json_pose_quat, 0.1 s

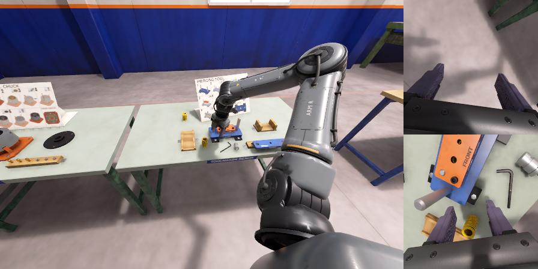R 267 -676 975, 12 -17 -98, -84 51 -20, 56. L 503 96 744, 23 -25 -94, -36 -92 16, 94. Base. Head -73 43. Camera 184 -79 1505, 21 -70 -68, -96 -29 0
{"right": {"position": [0.267, -0.676, 0.975], "rotation": [0.013, -0.485, 0.868, -0.106], "gripper": 0.056}, "left": {"position": [0.503, 0.096, 0.744], "rotation": [0.105, 0.970, -0.170, 0.136], "gripper": 0.094}, "base": [0.000, 0.000, 0.000], "head": [-1.278, 0.752]}

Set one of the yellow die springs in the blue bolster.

{"right": {"position": [0.274, -0.669, 0.975], "rotation": [0.006, -0.552, 0.826, -0.114]}, "head": [-1.276, 0.752]}
